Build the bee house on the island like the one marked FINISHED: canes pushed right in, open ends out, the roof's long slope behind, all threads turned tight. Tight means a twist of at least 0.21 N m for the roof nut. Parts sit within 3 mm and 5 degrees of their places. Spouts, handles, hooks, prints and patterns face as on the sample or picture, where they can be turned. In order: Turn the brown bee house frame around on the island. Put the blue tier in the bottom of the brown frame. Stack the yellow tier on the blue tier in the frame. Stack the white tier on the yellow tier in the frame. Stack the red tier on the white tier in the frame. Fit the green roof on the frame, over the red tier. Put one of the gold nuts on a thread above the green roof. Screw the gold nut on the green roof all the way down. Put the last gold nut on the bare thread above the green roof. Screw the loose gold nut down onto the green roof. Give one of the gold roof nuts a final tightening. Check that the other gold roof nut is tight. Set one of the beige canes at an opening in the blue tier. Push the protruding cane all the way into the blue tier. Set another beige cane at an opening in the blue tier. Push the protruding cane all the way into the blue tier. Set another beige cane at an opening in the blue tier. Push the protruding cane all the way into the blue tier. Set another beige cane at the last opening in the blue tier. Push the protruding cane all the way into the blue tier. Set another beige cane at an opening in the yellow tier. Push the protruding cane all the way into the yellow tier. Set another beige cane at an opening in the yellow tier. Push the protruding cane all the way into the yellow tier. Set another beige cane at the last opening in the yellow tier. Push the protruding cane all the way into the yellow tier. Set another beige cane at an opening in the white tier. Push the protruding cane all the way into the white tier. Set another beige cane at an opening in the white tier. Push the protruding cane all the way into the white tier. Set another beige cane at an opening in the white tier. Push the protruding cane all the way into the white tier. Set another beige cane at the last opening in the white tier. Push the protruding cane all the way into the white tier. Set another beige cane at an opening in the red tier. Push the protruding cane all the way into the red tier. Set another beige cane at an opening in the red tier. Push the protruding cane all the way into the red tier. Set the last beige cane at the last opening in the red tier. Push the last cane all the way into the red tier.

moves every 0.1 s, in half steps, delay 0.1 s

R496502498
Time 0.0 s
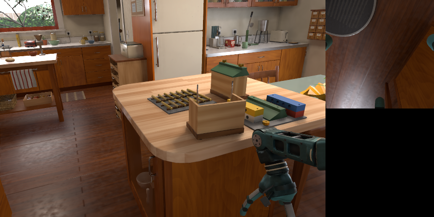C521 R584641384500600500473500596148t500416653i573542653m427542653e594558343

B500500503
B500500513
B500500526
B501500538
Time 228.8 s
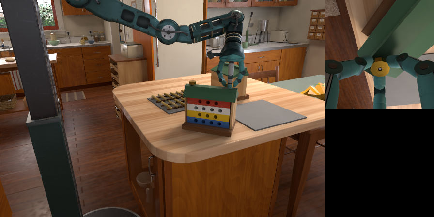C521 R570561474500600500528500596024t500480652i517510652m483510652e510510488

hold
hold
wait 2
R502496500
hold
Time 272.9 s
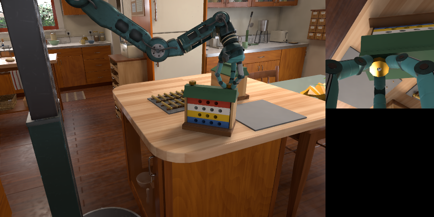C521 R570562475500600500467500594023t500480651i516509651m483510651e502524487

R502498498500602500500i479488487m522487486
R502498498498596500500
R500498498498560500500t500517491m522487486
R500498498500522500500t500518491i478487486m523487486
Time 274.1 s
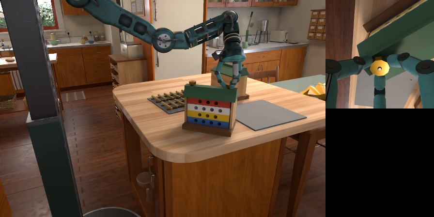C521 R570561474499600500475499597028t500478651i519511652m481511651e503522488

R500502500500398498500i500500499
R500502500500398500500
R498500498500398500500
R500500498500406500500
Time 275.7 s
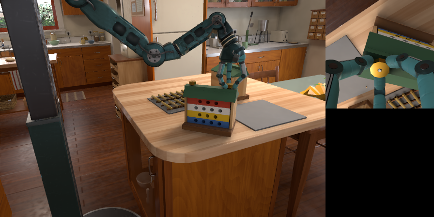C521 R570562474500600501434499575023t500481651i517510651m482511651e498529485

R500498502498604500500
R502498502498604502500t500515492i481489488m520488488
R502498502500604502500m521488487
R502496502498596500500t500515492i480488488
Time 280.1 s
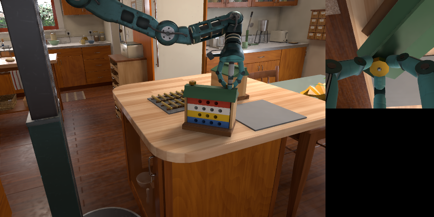C521 R570562475500600500512500599026t500478651i519511652m482510652e507514488

R500500498500398500500m498501499
R500502500500396500500t500499500i500500499
R498502500500398500500
R498500500500398500500t500501500
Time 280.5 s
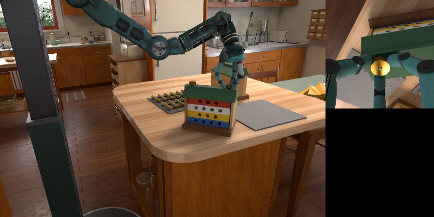C521 R570562474499600500440499580029t500477651i520511651m480511651e499528486

R500500498500398500500t500501500
R500500498500406500500
R500500498500442498500
R500500500502478498500
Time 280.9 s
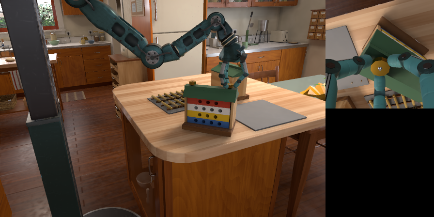C521 R570561474500600500404500529029t500478651i520511651m480512651e494533482

hold
Rm501499501
Rt500500502i501500502m500500502
R498502500500504502500t500502502i503502502m502499502
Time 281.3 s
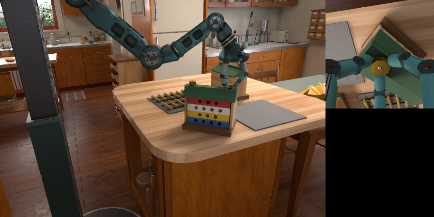C521 R570561474500600500404500527029t500478651i520512651m480512652e494533481

R498502500500506502500t500503501m503498501
R500500500500506500500t500501500i499500500m501499500
R500500500500506500500t500508496i489494495m510494495
R500502500500506500500t500513494i482490492m516491491
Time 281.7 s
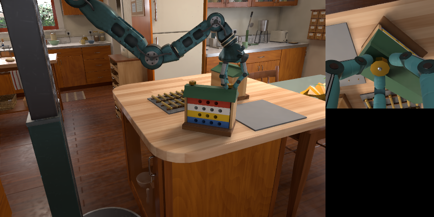C521 R570562474500600501405500531027t500480653i520511652m481511653e494533481

R500500500500512500500t500513494i484491492m517490491
R498500500500546500500t500515493i483490491m519489489
R500500498498576500500t500516492i482489490m520488488
R500498498498556500500
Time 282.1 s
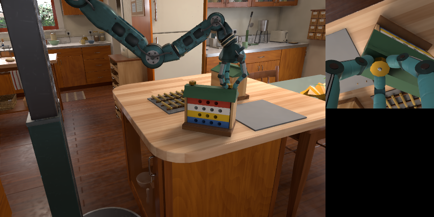C521 R570562474500600501420500560023t500481652i517510651m482510652e496531484

R500498500498522500500
R500498500500504500500
Rt500517491i480489488m521487487
R500498498500506500500t500521489i476486485m525485483
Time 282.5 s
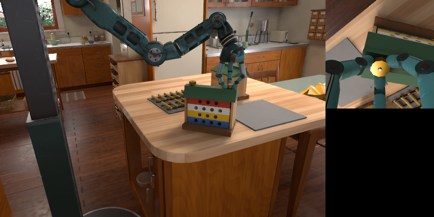C521 R570562474500600500426500567023t500481652i517510651m483510652e497530485

R498498500500542500500t500523487i474485482m528483480
R498498500500574500500i473484482m528483480
R500498498500556500500t500520489i476486485m525485483
Rt500518491i479487487m522486486
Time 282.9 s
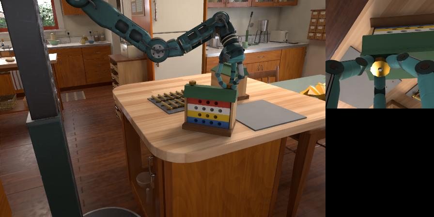C521 R570562474500600500455500589022t500482651i517510651m483510651e500526487

R498498500500504500500t500516492i480488488m521487487
Rt500519490i477486485m524485484
Rt500522488i474485483m527484482
R498498500500506500500t500523487i473484481m528483480
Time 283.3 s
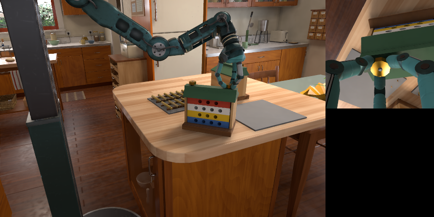C521 R570562474500600500456500590023t500482651i517510651m483510651e500526487

R498498500500542500500m528483480
R498498500500574502500m528483480
R498498500500556500500t500520489i476486484m525484483
R498498500498522500500t500515492i481489489m519487488
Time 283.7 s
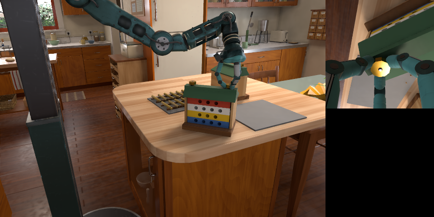C521 R570562474500600500491500600022t500482651i517510651m483510651e505519488

Rt500516492i479488488m521487487
Rt500519490i477486485m523485484
R498498500500506500500t500523487i473484481m528483480
R498498500502542500500i473484481m527483480
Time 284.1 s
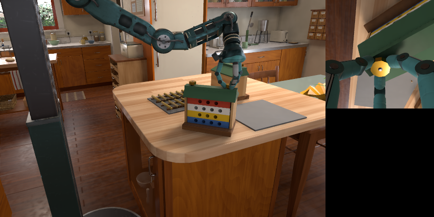C521 R570562474500600500495500600023t500482651i517510651m483510651e505518488

R498498500502574500500m527483481
R498498500500558500500m527483481
Rt500522488i473484481m527483481
Ri472483481m527483481
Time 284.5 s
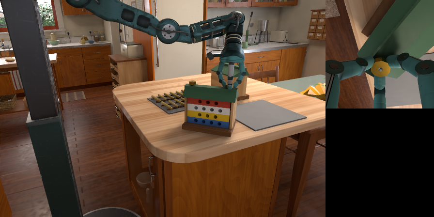C521 R570562474500600500531500595022t500482651i518510651m483510651e510509487

Ri472483481m527483481
Rt500517492i478487487m521487487
R498496502500496500500t500506498i492495497m508495497
R498496502500494500500t500499500i501500500m499500500
R498496502500492500500t500499500
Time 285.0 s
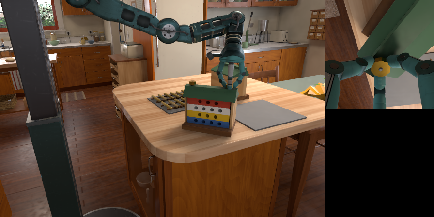C521 R570562474500600500529500596024t500481652i518510651m483510652e510510488

R500498502500484500500t500498499i501501499m499501499
R500498502500452500500t500498499i501501499m499501499
R500498502500418500500t500497499i503502499m497502499
R498500500500402500500t500497500i503502500
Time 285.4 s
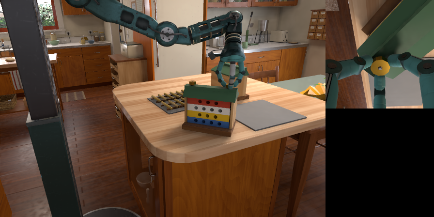C521 R570561475499600501503499600029t500478651i520512651m481511651e505518488

R498500498500398500500i502501500m498501500
R498502498500398498500i500500501
R500502498500398498500t500498501i500500501m499501501
R500500498500398500500t500497501i501501501m498501501
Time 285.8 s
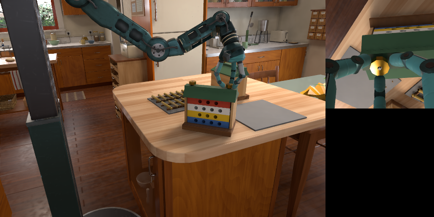C521 R570562475500600500433499574034t500476651i522513651m478513651e497530485

R500498498500404500500
R500500498500440500500
Ri501501501
Rt500499500
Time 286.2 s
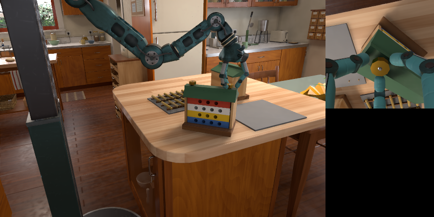C521 R570561474499600500404500528037t500473652i523513652m477513652e494533481

R500500502500500500500
hold
Rt500502500i497498500m501499501
R498500500500502500500t500504501i495497500m503498501
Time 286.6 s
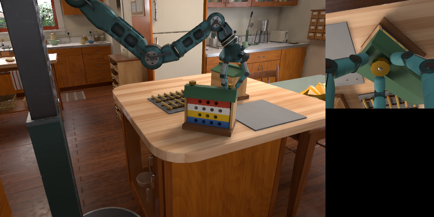C521 R570562474499600500404500527039t500472652i524514653m477514652e494533481

R498502500500506500500t500504500
R500502500500508500500t500505500i495497500m505497500
R500500500500506500500t500506500i496497500m505497500
R500498500500506500500t500505500m501499500
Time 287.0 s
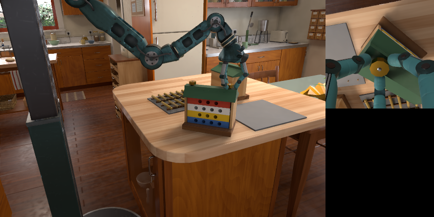C521 R570562474500600500405500531029t500477652i519511653m480512653e494533482

R500500500500512500500t500505498i492495496m509495496
R500502500500544500500t500505497i491495495m510494495
R498500500500574500500t500509496i487493494m513493494
R500498500500556500500t500510496i487493494m513493494
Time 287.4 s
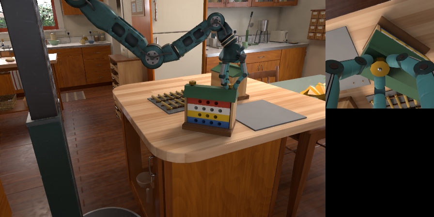C521 R570562474499600500415499552025t500479652i517510652m482511653e496531484

R502498502t500511496i487493494m514492494
Ri486492494m516491493
Rt500511495i485491492m517490492
R502498502500508500500t500512495i484491492m518490491
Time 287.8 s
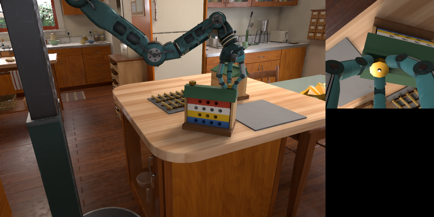C521 R570562474500600500425499566023t500481652i516509652m482511653e497530485

R502500502500542500500t500513494i483490491m519489490
R502500502500572500500i482490490
R502498502498556500500t500512495i484491492m518490491
R504500502498524500500t500511495i485492492m517490492
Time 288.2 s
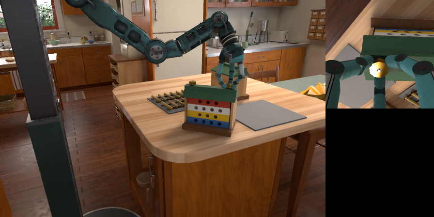C521 R570562474500600501450499587023t500480652i516509652m482510653e500526487

Ri486492493m514492493
Rt500512495i487492493m512493494
R502500496500508500500t500511495i488493494m511493494
R502500498500542500500
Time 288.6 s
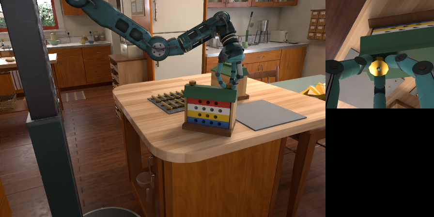C521 R570562475500600500455500589023t500479653i516509653m483510653e500526487

R502500498500572500500i489493494
R500500496500556500500i488492494
R498500498500522500500t500512495i485491492m512492494
R498500500500506500500t500512494i482489490m515491492
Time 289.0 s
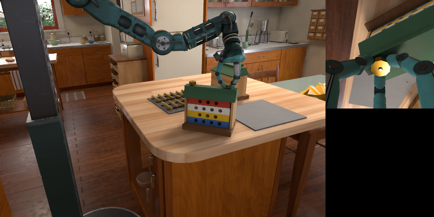C521 R570562474500600500489500599024t500481652i518510653m483510653e504520488

Rt500513495i481488490m516490492
R500500502i482488490
Ri482489490
R500500502500506500500t500512495i483489491m516491492
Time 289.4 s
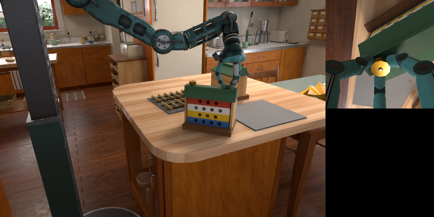C521 R570562474500600500490500600023t500481652i517510653m483510653e505519488

R500500502500542500500t500511495i485490492m514492493
R500500502500574500500t500510496i486491493m513493494
R502500500498556500500t500509496i487491494
R504500498498522500500i488492494m513493494
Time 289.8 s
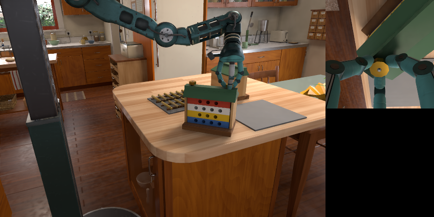C521 R570562475500600500525500597024t500480653i517510653m482510653e509511488

R502500498500506500500t500509496i489492494m512494495
Rt500509496i489493495m510495496
Rt500507497i492494496m507496497
R500500496500496500500t500502499i497498499m503499499
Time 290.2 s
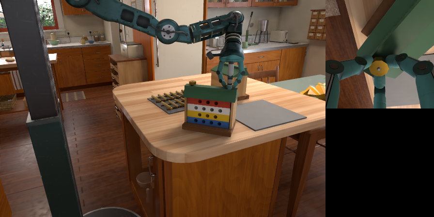C521 R570562475500600500527500596024t500479653i517510653m483510653e510510488

R500498498500492500500t500499500i501500500m500500499
R500498498500492500500t500499500m499501500
R500500498500486500500t500498500i501501500m499501500
R500500498502450500500t500498500i502501500m498501500
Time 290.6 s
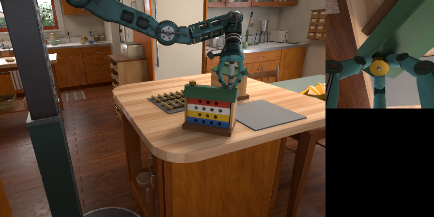C521 R570562475500600500520500598028t500478653i519511654m481511653e509512488

R500500500502414500500t500495500i505503499m495503500
R498500500500398500500t500495500i506503499
R498500500498402498500i504503499
R500500498498438498500
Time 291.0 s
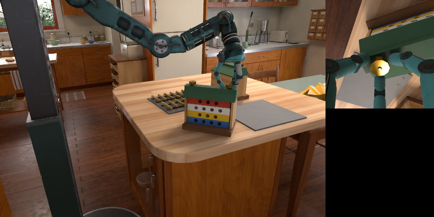C521 R570562475500600500453500588039t500472653i524514653m477513653e500526487

R500500498500478500500
Rm499500499
hold
Rt500504499i498499500m504498499
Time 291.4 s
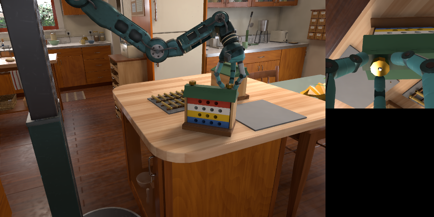C521 R570562474500600500444500583040t500472653i525514652m476514652e499527486

R498500500500504500500t500506499i493496500m504498500
R498500500500506500500i491495500
R500500500500506500500t500505500i496498500m504498500
R500500500500506500500t500504500i496498500m504498500
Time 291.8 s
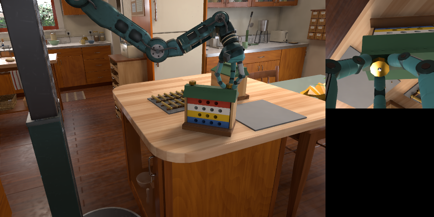C521 R570562474500600500447500585028t500478652i519511653m480512652e499527486

R502500500500506500500t500504500i500500499m504498500
R502502500500514500500t500505498i491495496m507496497
R500502502500550500500t500512494i481489490m517490491
R500500500500580500500t500518490i474485484m524486484
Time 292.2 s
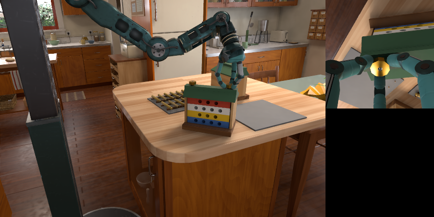C521 R570562474500600501464499593024t500480652i517510652m482510652e501524487

R500500498498560500500
R500500500498524500500t500519490i475485484m524486485
Rt500520490i471483481m525486484
Rt500521488i470482479m526485482
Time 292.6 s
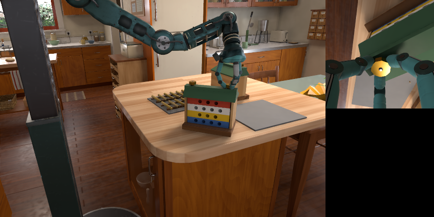C521 R570562474500600500489500599022t500481651i517510652m483510651e504520488

Rm527485482
hold
R498498502502526500500
R498498502502570500500
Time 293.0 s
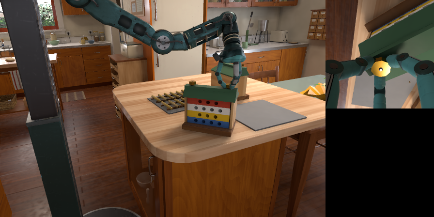C521 R570562474500600500496500600022t500481651i517510652m483510651e505518488

R498498502500578500500
R498498502498544500500
Ri471483479m529484480
hold
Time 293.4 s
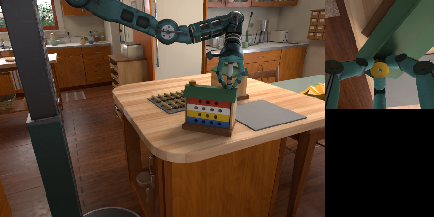C521 R570562474500600500529500596022t500482651i515509651m481511652e510510488

R504498500500504500500
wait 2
Rt500510495i485491492m516491492
R504496500t500501500i499500500m501500500
Rt500499500i501500500m499500500
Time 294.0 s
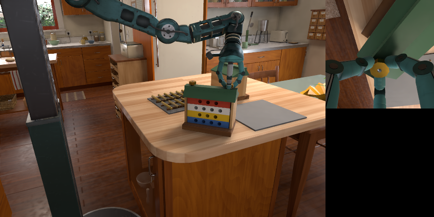C521 R570562474499600500530500595022t500482651i516509652m481511652e510510488

Rt500499500i501501500m499501500
Rt500498499i501500499m499501499
Rt500498499i501501499m498501499
R502500500t500491500i507504499m494503500
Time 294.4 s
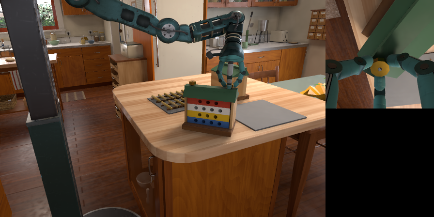C521 R570561474500600500531500595028t500479651i519511652m480512652e510509488

Rt500491502i509505500
Rt500493502
Ri503502501
R500496500
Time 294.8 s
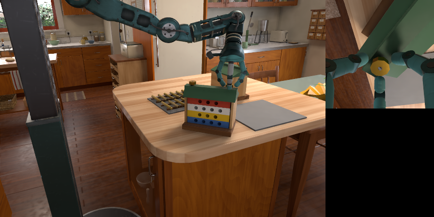C521 R570561474500600500531500595044t500470652i527516652m474515652e510509488

R500492500
R500488500
R500486500
R500490500
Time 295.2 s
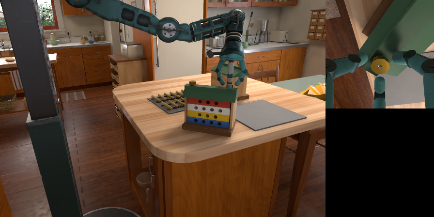C521 R570560474500600500531500595044t500470653i527515653m474515652e510508488

R500494500
R500496500
R500494500500496496500
R498492500498490490500
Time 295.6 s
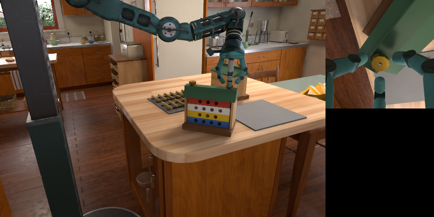C521 R570558474500600500530500595044t500470653i527515653m474515652e510509488

R496490502496488488500
R498488502498492492500
R498488502498490496500
R494490504498480500500
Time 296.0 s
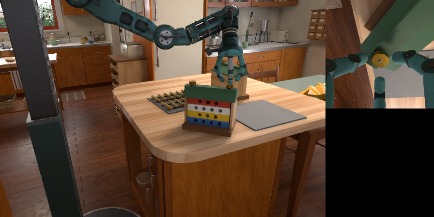C521 R570556474507600499523500597044t500470653i527515653m474515652e506516488

R484494508498466502500
R470498516498450504500
R456498522498438504500
R446498525498434504500
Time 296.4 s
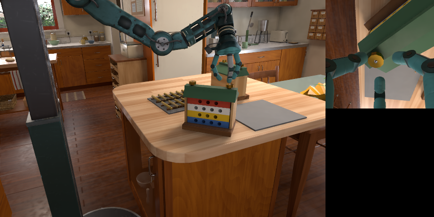C521 R566555477506600499493501600044t500470653i527515653m474515652e500526490

R444500525498432504500
R444502525498432506500
R446502525498432506500
R446502525500430504500
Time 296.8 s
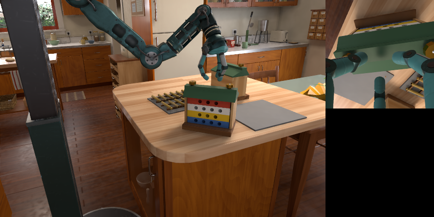C521 R553555483503600500445502584044t500470653i527515653m474515652e488538491

R444502525500430504500
R442502525500432504500
R446502523500438502500
R458504518500452502500
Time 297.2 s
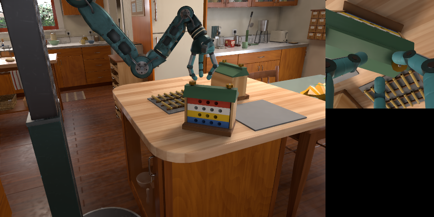C521 R541555488501600500411501546044t500470653i527515653m474515652e478546490

R472504512500466502500
R484506506500480502500
R494506502502492502500
R498504500
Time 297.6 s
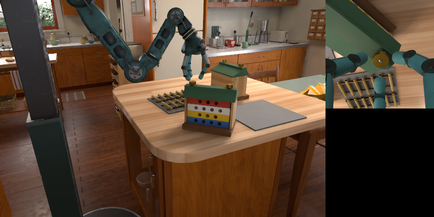C521 R535556490500600500403500524044t500470653i527515653m474515652e475548489

hold
R500500500500500500500
hold
R500502500
R500512500
